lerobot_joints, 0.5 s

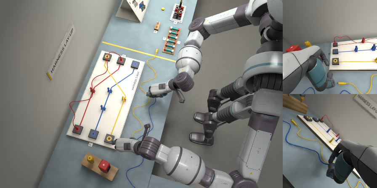R joints 51 12 -81 112 -3 -94 67, 495 194 41, 15 -7 -99, 96 23 13, 0, tips 23 45 133, 28 64 136, 9 55 82. L joints 0 57 15 110 56 -64 36, 569 534 135, 5 -31 -95, -94 -35 7, 14, tips 24 -34 133, 26 -82 135, 9 -55 93. Torso joints 545. Base. Camera 453 852 1495, 8 -41 -91, -96 -27 4
{"right_j1.pos": 51.5, "right_j2.pos": 11.9, "right_j3.pos": -80.7, "right_j4.pos": 111.8, "right_j5.pos": -2.5, "right_j6.pos": -94.2, "right_j7.pos": 67.4, "right_grip.pos": 0, "right_thumb_x.pos": 23.3, "right_thumb_y.pos": 45.2, "right_thumb_z.pos": 133.0, "right_index_x.pos": 28.1, "right_index_y.pos": 64.5, "right_index_z.pos": 136.1, "right_middle_x.pos": 8.9, "right_middle_y.pos": 54.7, "right_middle_z.pos": 82.4, "left_j1.pos": 0.4, "left_j2.pos": 56.7, "left_j3.pos": 15.0, "left_j4.pos": 109.6, "left_j5.pos": 56.0, "left_j6.pos": -64.1, "left_j7.pos": 35.9, "left_grip.pos": 11, "left_thumb_x.pos": 24.2, "left_thumb_y.pos": -34.3, "left_thumb_z.pos": 133.5, "left_index_x.pos": 25.7, "left_index_y.pos": -81.8, "left_index_z.pos": 135.1, "left_middle_x.pos": 8.8, "left_middle_y.pos": -54.8, "left_middle_z.pos": 92.7, "t1.pos": 544.7, "forward.pos": 0.0, "left.pos": 0.0, "turn_left.pos": 0.0}

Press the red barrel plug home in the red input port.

{"right_j1.pos": 49.5, "right_j2.pos": 23.8, "right_j3.pos": -78.7, "right_j4.pos": 124.3, "right_j5.pos": -1.1, "right_j6.pos": -98.4, "right_j7.pos": 69.7, "right_grip.pos": 0, "right_thumb_x.pos": 24.8, "right_thumb_y.pos": 48.6, "right_thumb_z.pos": 131.8, "right_index_x.pos": 28.9, "right_index_y.pos": 59.5, "right_index_z.pos": 133.0, "right_middle_x.pos": 8.9, "right_middle_y.pos": 54.2, "right_middle_z.pos": 87.7, "left_j1.pos": 9.0, "left_j2.pos": 52.0, "left_j3.pos": 10.5, "left_j4.pos": 108.4, "left_j5.pos": 44.5, "left_j6.pos": -68.3, "left_j7.pos": 56.5, "left_grip.pos": 12, "left_thumb_x.pos": 24.1, "left_thumb_y.pos": -33.5, "left_thumb_z.pos": 134.0, "left_index_x.pos": 25.7, "left_index_y.pos": -81.7, "left_index_z.pos": 135.1, "left_middle_x.pos": 8.8, "left_middle_y.pos": -55.1, "left_middle_z.pos": 92.7, "t1.pos": 544.7, "forward.pos": -0.2, "left.pos": -0.1, "turn_left.pos": 0.0}
